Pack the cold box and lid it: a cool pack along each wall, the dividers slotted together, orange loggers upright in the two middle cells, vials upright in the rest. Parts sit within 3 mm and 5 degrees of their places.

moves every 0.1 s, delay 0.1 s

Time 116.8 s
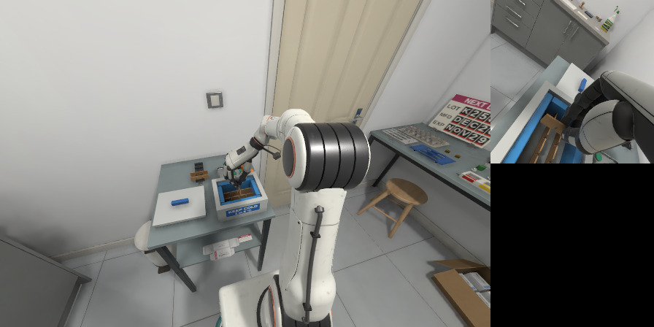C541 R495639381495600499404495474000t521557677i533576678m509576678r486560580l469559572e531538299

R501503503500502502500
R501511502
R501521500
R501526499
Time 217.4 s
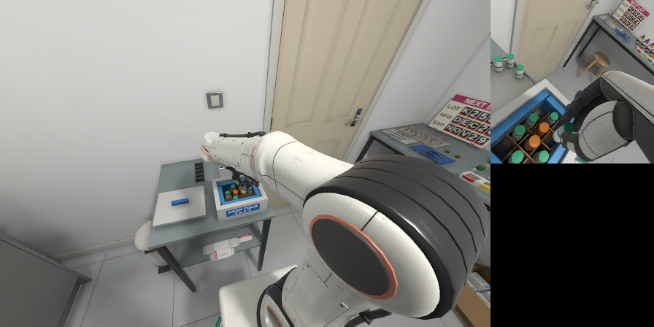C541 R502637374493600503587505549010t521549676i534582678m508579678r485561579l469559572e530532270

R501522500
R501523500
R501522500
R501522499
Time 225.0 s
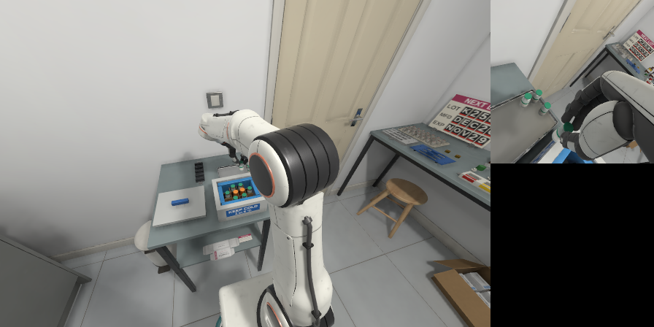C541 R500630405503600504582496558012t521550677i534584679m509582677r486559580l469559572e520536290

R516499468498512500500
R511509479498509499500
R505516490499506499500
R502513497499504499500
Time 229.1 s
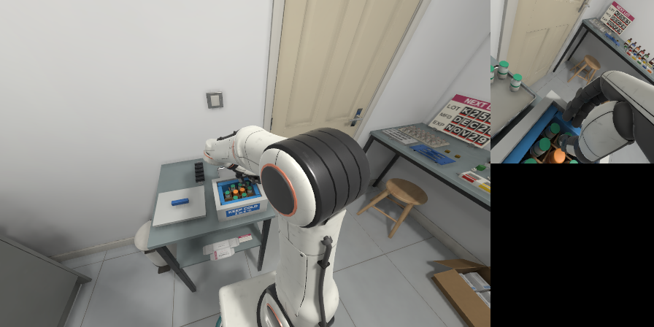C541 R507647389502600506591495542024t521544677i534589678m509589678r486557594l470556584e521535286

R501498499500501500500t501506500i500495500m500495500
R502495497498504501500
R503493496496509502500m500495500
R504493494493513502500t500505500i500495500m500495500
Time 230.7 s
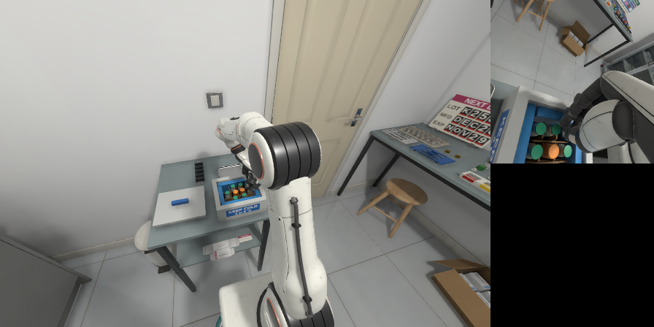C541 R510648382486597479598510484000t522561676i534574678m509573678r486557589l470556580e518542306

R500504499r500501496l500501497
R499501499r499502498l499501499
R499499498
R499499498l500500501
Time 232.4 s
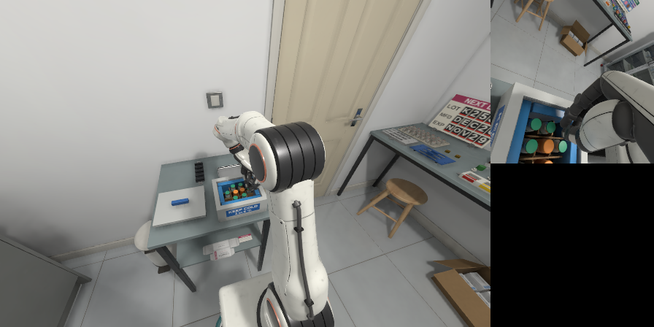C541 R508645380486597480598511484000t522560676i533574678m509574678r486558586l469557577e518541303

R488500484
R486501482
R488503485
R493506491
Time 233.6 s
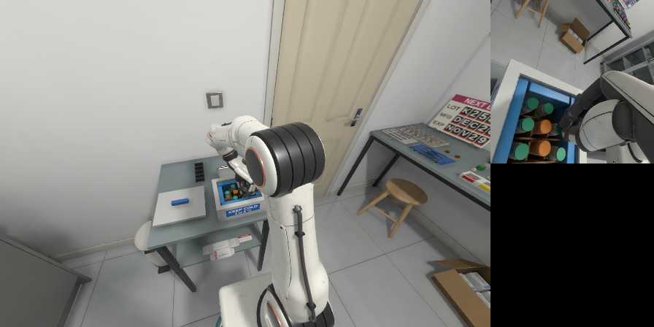C541 R502649373486597480598511484000t522560677i533573678m509574678r486558586l469557577e517540300

hold
R500499499
R501497499
R502494499
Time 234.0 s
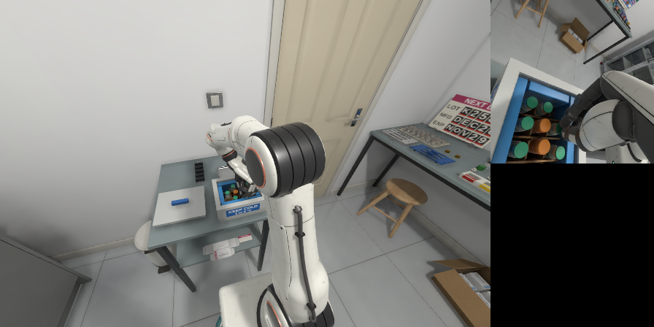C541 R501648373486597480598511484000t522560677i533574678m509574678r486558586l469557577e517540300

R504491499l501500501
R505491498
R505493498
R504496499
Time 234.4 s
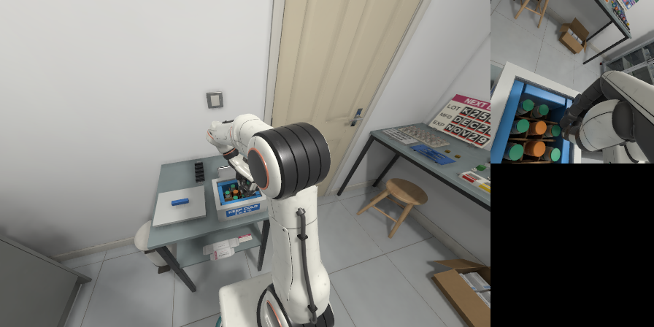C541 R503645372486597480598511484000t522560677i533574678m509574678r486558586l470557578e517539299

hold
hold
hold
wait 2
R498497498500496499500
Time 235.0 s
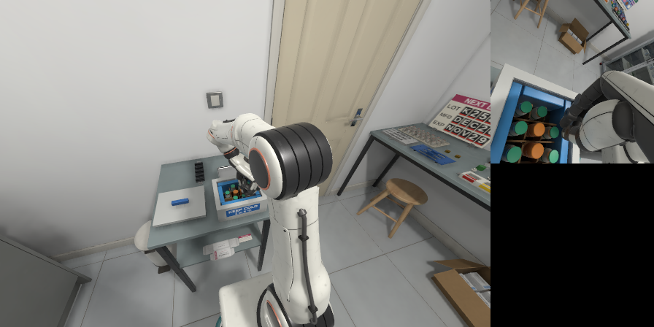C541 R503645372486597479598511484000t522560677i533574678m509574678r486558586l470557578e518539298

R495495497499492499500
R491495495499487499500
R489497494498484499500
R488498493498482498500
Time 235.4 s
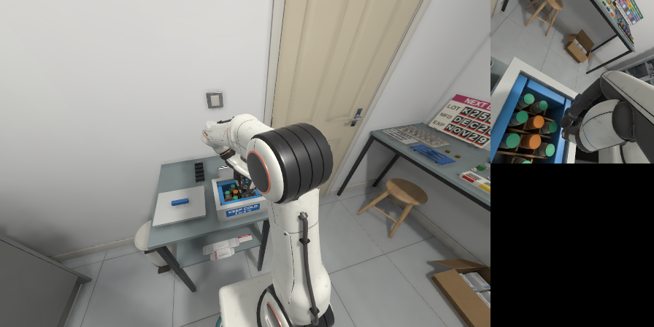C541 R500643371492597475600509501000t522560677i533574678m509574678r486558586l470557578e517538296

R488498493498481498500
R488497492498481499500
R488497493499481499500
R490499493499482498500
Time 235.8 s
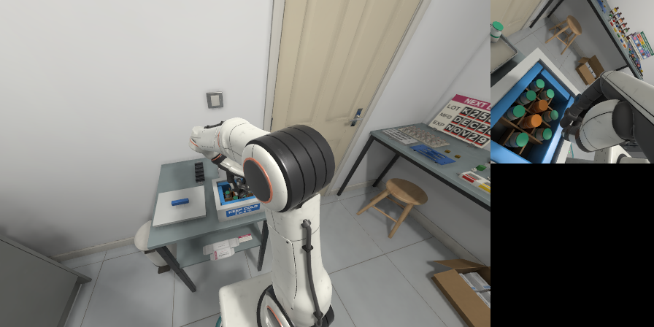C541 R495643368502596472595506530000t522560677i533574678m509574678r486558586l470557578e516537292

R491500495498482498500
R492503495498482499500
R493506496498482499500
R496507497499486499500
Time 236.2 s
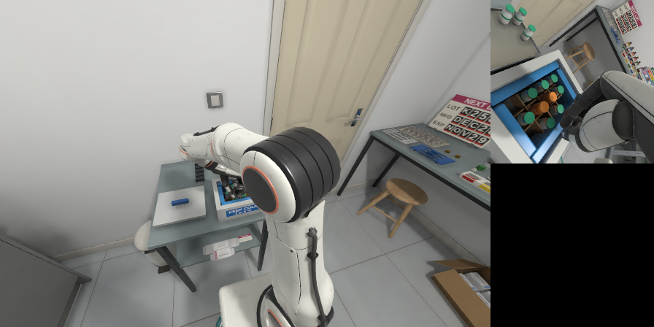C541 R492644366514595471584505555000t522560677i533574678m509574678r486558586l470557578e516536289

R498506498499490500500
R501507499500495500500
R501508499
R501508499
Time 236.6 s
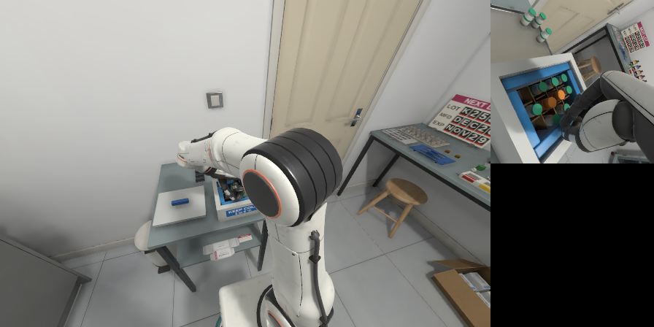C541 R491647365517594471578505562000t522560677i533574678m509574678r486558586l470557578e515536288

R501505500500500501500
R502504500t501507498i499497499m499496499
R502503500t500505498m500498499r500501498l500500499
R503503501t501510496i499496498m499496498r500501497l500500498
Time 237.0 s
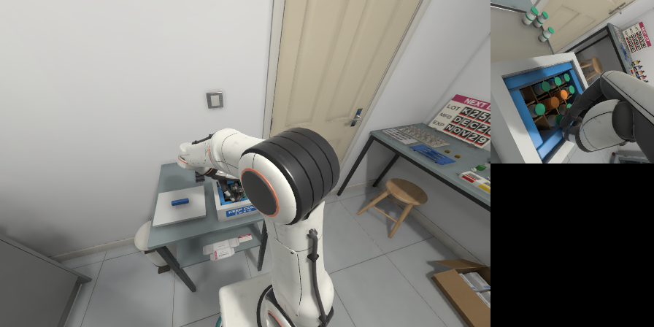C541 R491648366517594471578505563000t521560676i533573678m509572677r486559586l469557578e515536289

Rt501512496i499495498m500496498r500501496l500501497
R503502501r500501496l501501497
R503502501l501501497
Rr499501497l500501498
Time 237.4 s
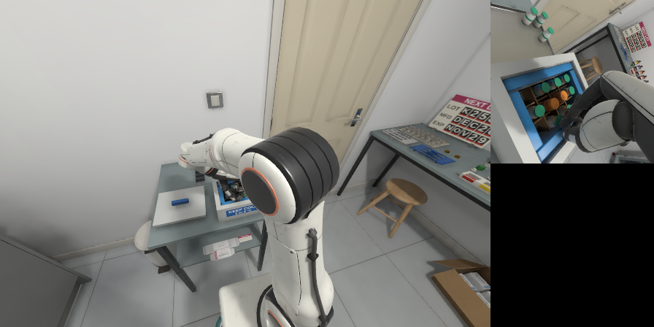C541 R492649367517594471578505563000t521560676i533572677m509572677r486560582l469558574e515536289

R502501500r499501498l500501498
R502499500
R502497500r500501499
R503494498t501505499i500499500m500499500r500502497l500501498
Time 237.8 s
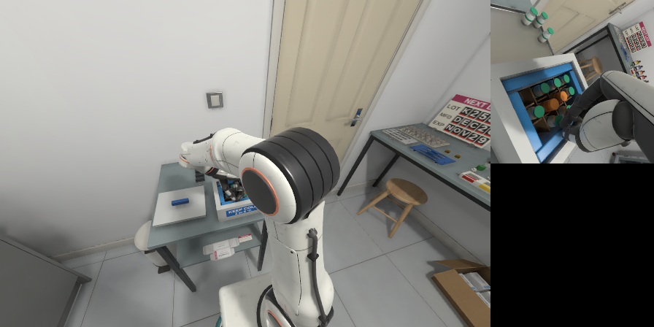C541 R492648367517594471578505563000t521561676i533573678m509572677r485560580l469559572e515536288

R503491497t500502499i500499500r500501500l501500501
R504491496t500501499i501500500m499500500r500499503l501498503
R504493496i500499500r500497507l501497506
Rt500503499r500498506l501498505
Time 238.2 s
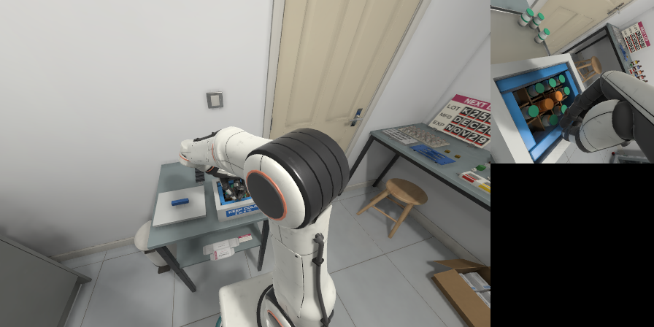C541 R493645366516594471578505563000t522559676i534574678m509573678r486560581l469559574e517536287

Ri499499499
Rt500504499i499498499m501498499
hold
hold
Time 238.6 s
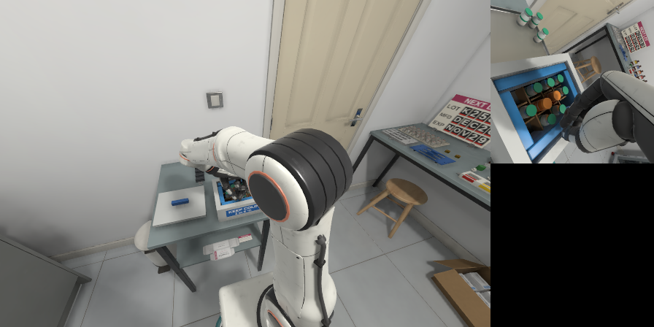C541 R493645365516594471578505562000t521560676i534574678m509573677r486559586l469557578e517535286

R497501501
R494503503
R496506502
R500509500
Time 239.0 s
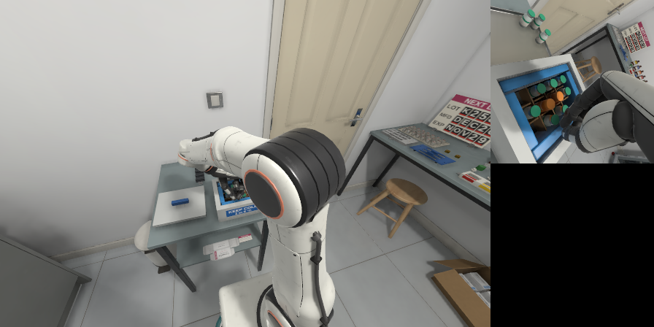C541 R491646366517594471578505562000t522560676i533574678m509573677r486559586l469557578e516536287

R501508499t500503499m499499500
R501505500
R501502500
R502502501
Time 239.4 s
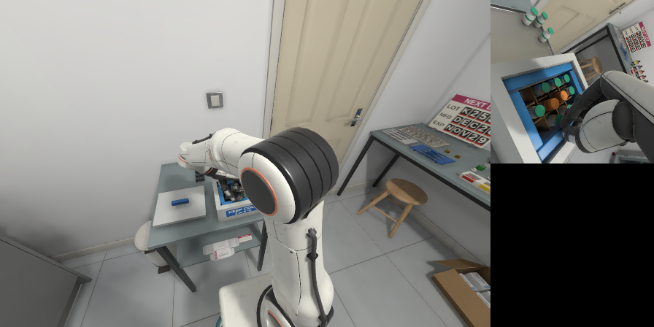C541 R491648367517594471578505563000t521559676i533573678m508573677r486559586l469557578e515536289

R503502501
R503502501
Ri500501500
hold
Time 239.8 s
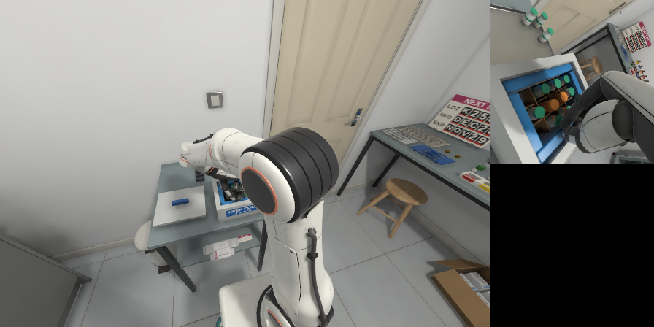C541 R492649367516594472578505562000t521559676i533572677m508573678r486559586l469557578e515536289

R501499500t501503499
R501497499i501501501
R503494498
R504491497t500503499
R504491496
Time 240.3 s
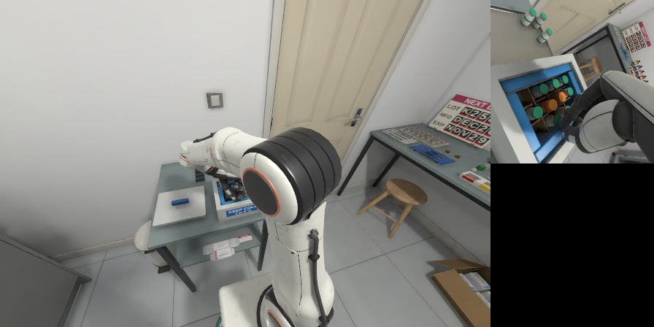C541 R492647367516594472578505563000t522559676i534574678m508573678r486559586l469557578e516536288

R504493496i499499499m500499499
hold
R501498499i499499499
hold
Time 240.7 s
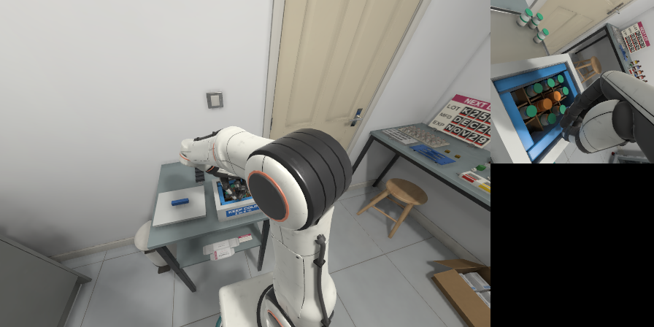C541 R493645366516594471578505562000t521560676i533574678m508573677r486559586l469557578e517535286

hold
R502500510
R503500521
R503502524
R503504521
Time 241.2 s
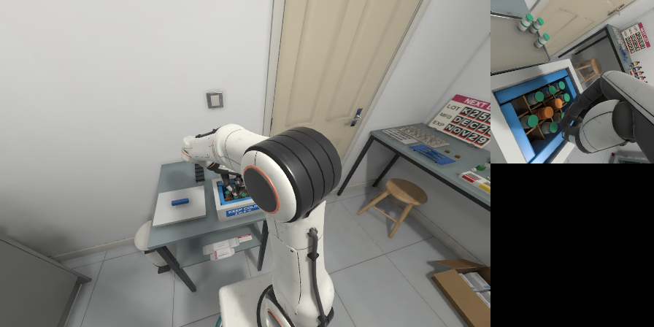C541 R494645373516594471578506562000t521560676i533574678m508573677r486559586l469557578e515537291

R502506512
R501508503
R501507499
R501505499
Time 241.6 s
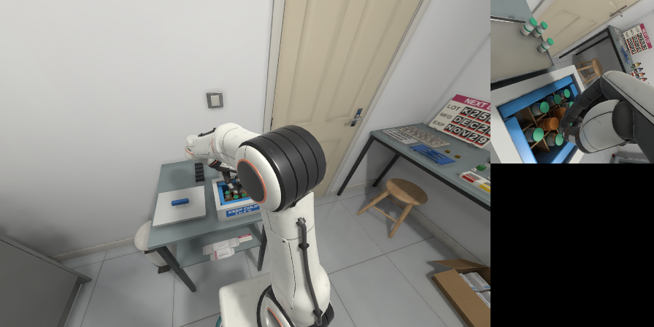C541 R494648376517594471578505562000t521560676i533574678m508573677r486559586l469557578e514538294

R500502500
R498502500
R497502500
R498502499
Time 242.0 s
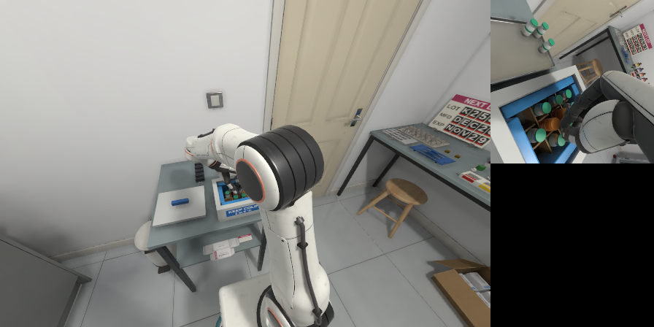C541 R493649377516594472578505563000t521559676i533573677m508573677r486559586l469557578e513538294

hold
R501501499t500503499
R501499499
R501497499
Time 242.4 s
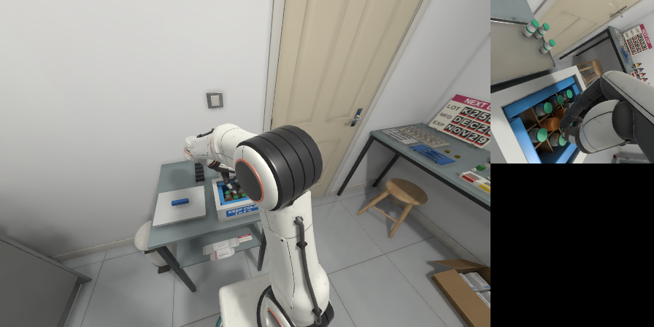C541 R493648377516594472578505563000t521559676i533573677m508573677r486559586l469557578e513538294

R501494499i500499500
R501491499
R501491499
R501493499
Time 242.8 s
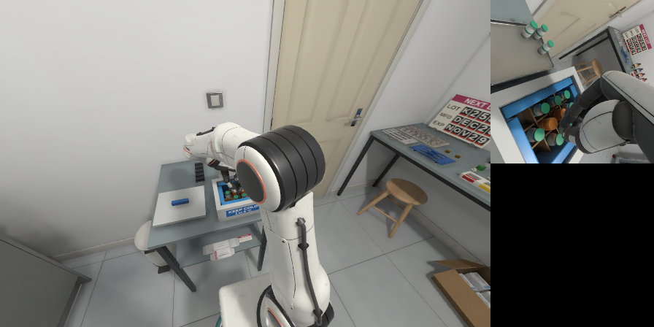C541 R493646377516594471578505563000t521559676i533574678m508573677r486559586l469557578e513538294

hold
R501498500
hold
hold
R502490503501500500500
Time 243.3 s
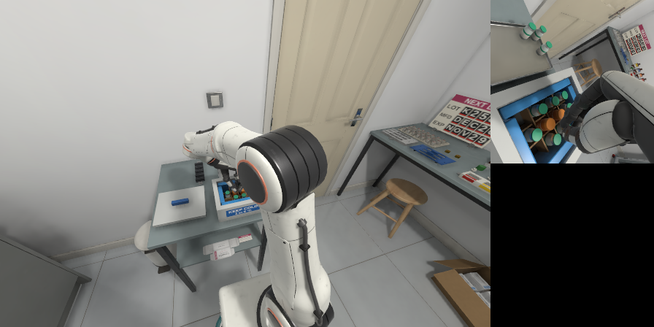C541 R493645377517594471578505562000t521559676i533574678m508573677r486559586l469557578e514538293

R504482510502499501500t499498500i500502500m501503500r500499502l501499502
R509487525503497503500t499490501i501510501m501511501r500500503l500500502
R514498539505495504500t499485501i501517502m500514501r500501505l500500504
R516503548507494504500t500487500i500513500m500513500r500501504l500500504
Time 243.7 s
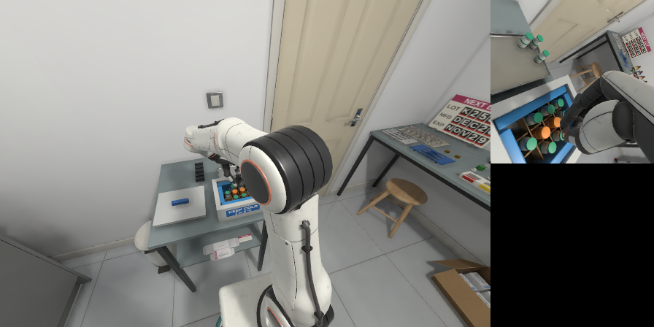C541 R495640382515595474576505564000t521557676i533576678m509576677r486558588l469556579e515538293

R517503550508493504500m500507500r500500503l500500502
R517503551508493504500t501497500r500499502l501500502
R517503551508494505500l501499501
R517503551509494505500r500499501
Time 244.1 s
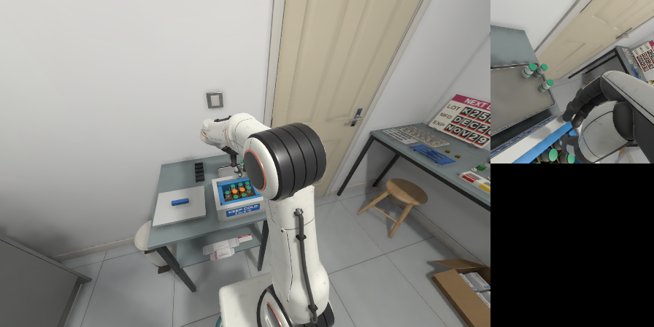C541 R501642404512598484570503572023t521544676i534589678m509589678r486559592l469557583e516540300

R517503549509493505500r500499501l501499501
R516506544509493505500r500499501
R514511537509494504500r500499501
R508517522508495503500
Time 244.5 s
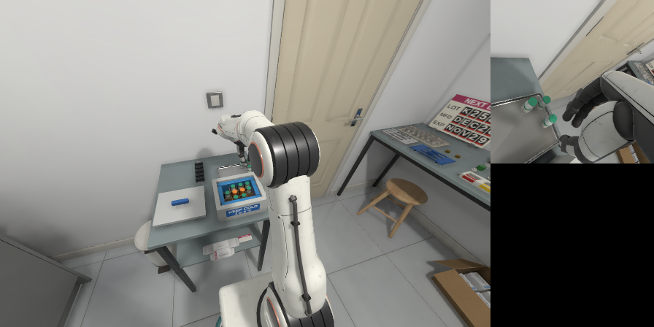C541 R508644426506600495562501578024t521543677i534589678m509589678r486558593l470555584e518543308

R503520509506497503500
R501513501
R501504499
hold
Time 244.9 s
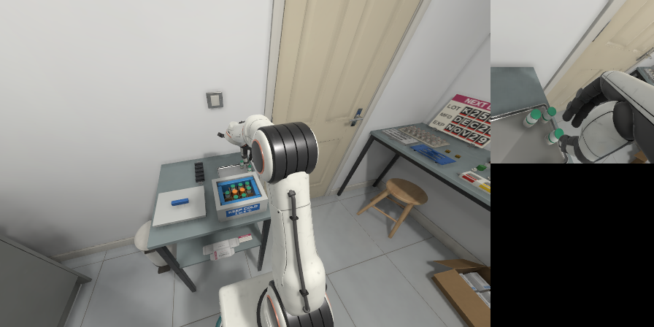C541 R510651433502600502558497581024t521543677i534589678m509589678r486557594l470555584e519544311

hold
R500501499501499500500
R499504499
R500514499
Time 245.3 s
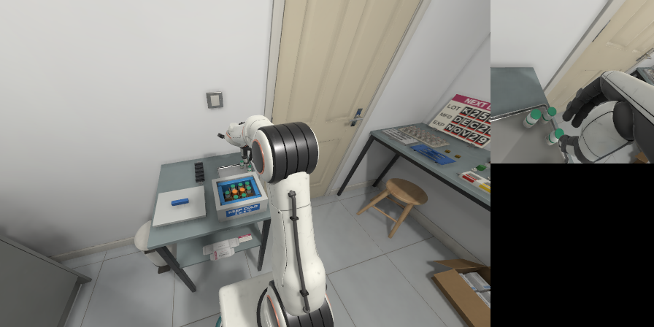C541 R510652433502600503557496582024t521543677i534589678m509589678r486557594l470555584e519544311

R500523499t500503500i500497500m500497500
R501520499t500506500i500495500m500495500
R501509499m500495500
Rt500505500i500495500m500495500
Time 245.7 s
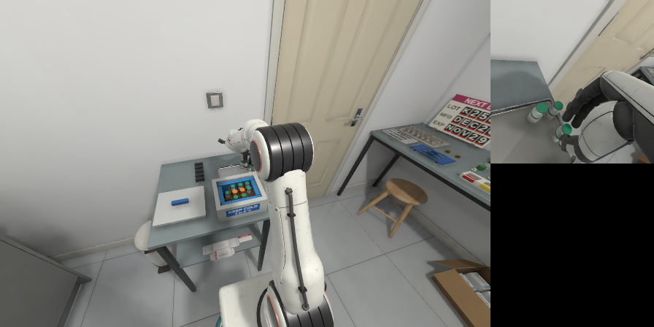C541 R510659433502600503557496582017t521547677i534586678m509585678r486557594l470555584e519546313

Rt500500499i500499500m500495500
R500500499t500502499m500499499
R500500499t501507498i499498499m500499499r500500498l500500499
Rt501511497i499496498m500498498r500500496l501500496
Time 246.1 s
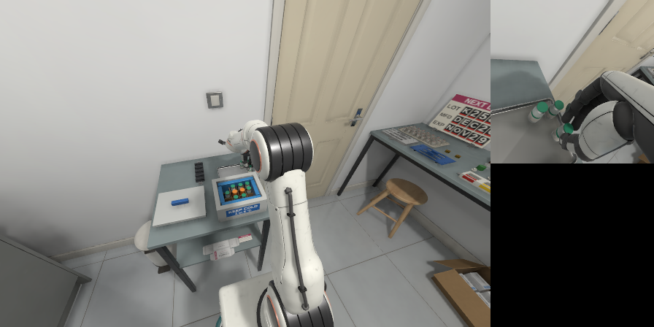C541 R510660433502600503557496582015t521547677i534584678m509583678r486557594l470555584e518546314

Rt501508498i499497499m500498499r500500496
R501497499r500500496l501501496
R501488499i500496499m499497499r500500496l501501496
R500477499500499500500r500500496
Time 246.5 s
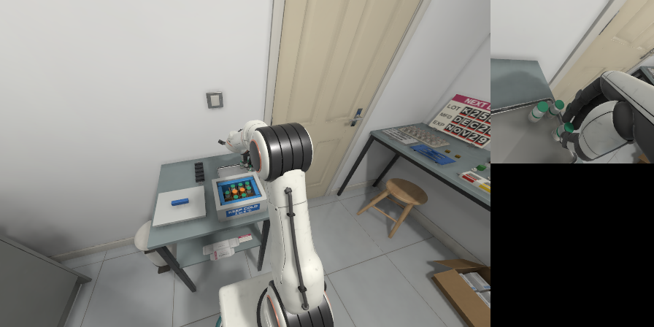C541 R510660433502600503557496582013t522550676i533585678m509584678r486557589l470556580e518546313

R498465496500495500500t500507498r500501496l500501497
R495459491500491500500r500501496l500501497
R490463482500489500500i499495499r499501496l500501497
R484471473500487500500t501508498m500497498r499501496l500501497
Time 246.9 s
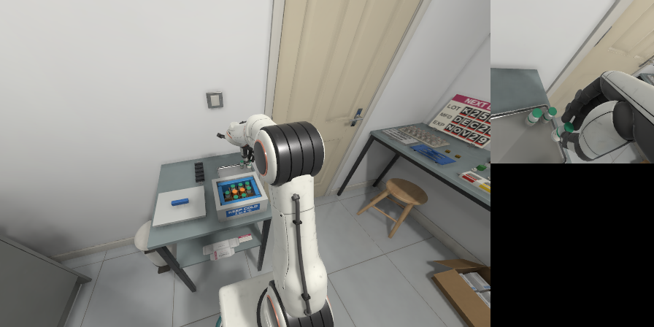C541 R508644430502600504550496587012t521550676i534584678m508583678r487558584l470557576e521540303

R478477466500487501500i498495498m500496498
R476480462499488501500t501509498r500502498l500501498
R475482459499488500500i499495498l500501499
R475482459499488500500m500497499r500502499l500501499
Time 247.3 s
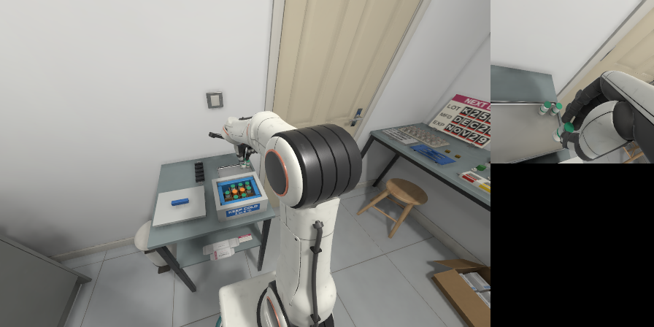C541 R500636418501600505535495594012t521550676i533584678m508583677r486558581l469558573e524536291

R474481459499487501500
R474482459499487501500r499502499
R476484461499487501500
R478488463498486501500
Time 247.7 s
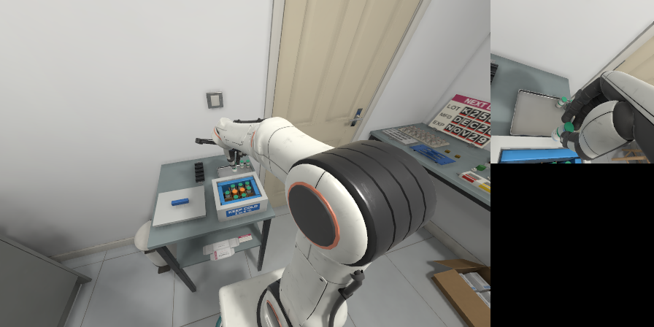C541 R487627398501600506514494599012t521550676i534584678m508583677r486561580l469559572e530532271

R482501469498487501500
R485515476499488501500
R492522487499491501500
R497521495499494501500
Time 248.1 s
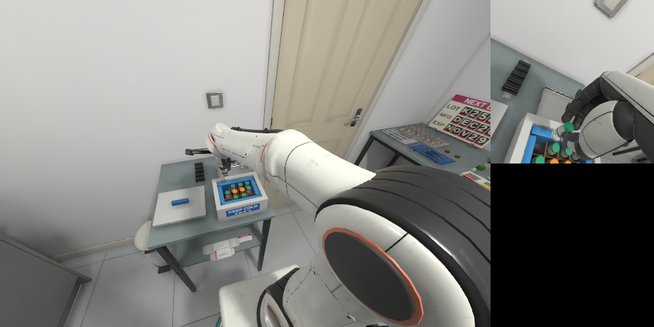C541 R479629387500600505495495600012t521550676i534584678m508583677r485561580l469559572e533532265

R500514499499497501500
hold
hold
hold
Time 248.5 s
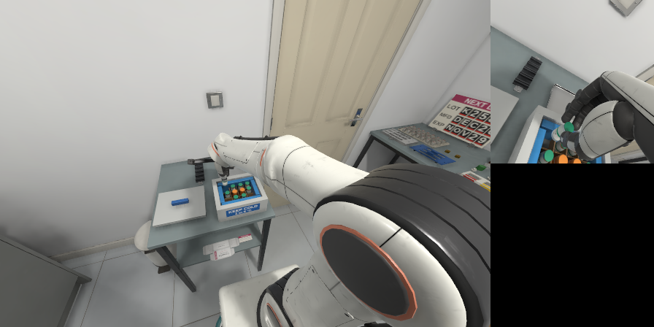C541 R479634386499600504491496599012t521550676i534584678m508583677r485561580l469559572e533532266

R502500499501500499500
R503504498502500499500
R502512498
R501520499
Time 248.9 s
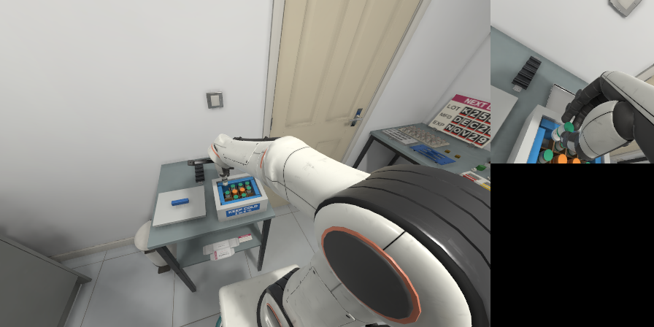C541 R479635386500600506491494599012t521550676i534584678m508583677r485561580l469559572e533532266

R501524500
R501523500
R501518500
R500512500
